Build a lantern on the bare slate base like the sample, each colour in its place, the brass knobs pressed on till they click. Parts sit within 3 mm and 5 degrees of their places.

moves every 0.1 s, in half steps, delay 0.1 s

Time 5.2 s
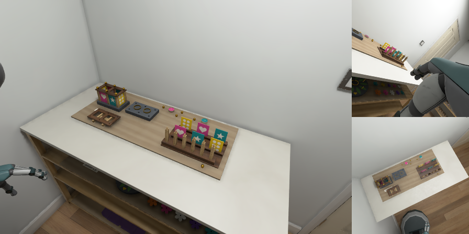C538 R390642338543588520584453528096t515488623i521606624m504606625e404546338

hold
Rt500499499i500502499
Rt500492497i500509496m500505498
Rt499485492i500518489m500514492
Rt499480487i500521486m500518488
Rt499484487i500517487m500517487
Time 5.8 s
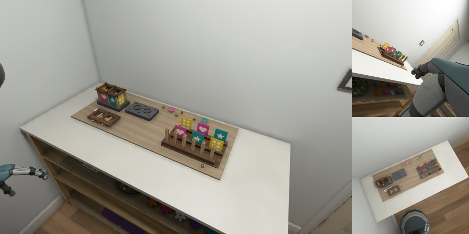C538 R390642338543588520584453528096t515480620i521614621m504612622e404546338

Rt500491491i500509491m500511490
Rt501496495
hold
Rt501501500i500499501m500499501
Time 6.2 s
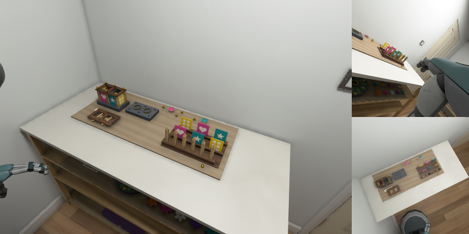C538 R390642338543588520584453528096t515464607i521630607m504630608e404546338

R498492516500494503500t500509508i500488510m500489510
R494480543501484506500t500512510m500489510
R490470571499474507500i500494504m500495504
R486462588501470508500t500504503i500499500m500499500
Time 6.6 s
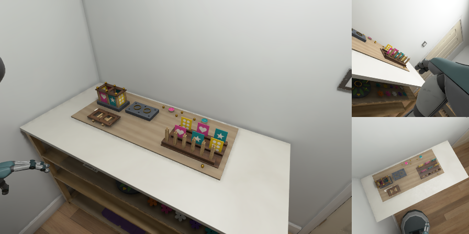C538 R390640342540589522583454532096t515471613i521621615m504622616e402542343

R484458597501468511500t500504501i500492503m500495501
R483456602500470513500t500495496i500497502m500497502
R484454604498470512500t500499499i500499502m500498502
R484454604497472510500t500507503i500499500m500499500
